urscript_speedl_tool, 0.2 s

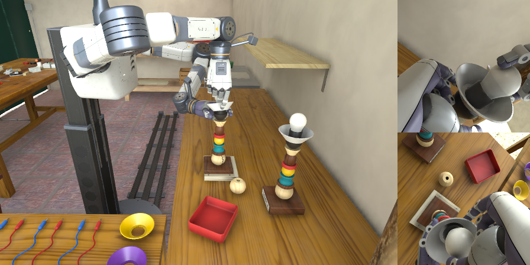R 84 287 847, -1 87 50, 2 50 -87, 39, tips 14 10 124, 14 84 126, 6 45 63, -10 43 56, -22 42 51. L 81 356 854, 22 0 -97, -97 0 -22, 40, tips 15 -9 124, 15 -85 126, 6 -43 74, -10 -40 66, -22 -39 59. Base. Camera 588, 0 45 89, 100 -1 0

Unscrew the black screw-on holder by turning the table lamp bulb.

speedl(in_tool([-0.002, -0.001, 0.002, 0.00, 0.29, 0.54]), a=5) # right
rq_move(158) # right
set_thumb([0.000, 0.000, 0.000]) # right
set_index([-0.003, 0.005, -0.004]) # right
set_middle([0.000, 0.000, 0.000]) # right
set_ring([0.000, 0.000, 0.000]) # right
set_little([0.000, 0.000, 0.000]) # right
speedl(in_tool([0.000, -0.005, 0.000, -0.71, 0.01, 0.00]), a=5) # left
rq_move(147) # left
set_thumb([0.000, 0.000, 0.000]) # left
set_index([0.000, 0.000, 0.000]) # left
set_middle([0.000, 0.000, 0.000]) # left
set_ring([0.000, 0.000, 0.000]) # left
set_little([0.000, 0.000, 0.000]) # left
set_base([0.000, 0.000, 0.00])
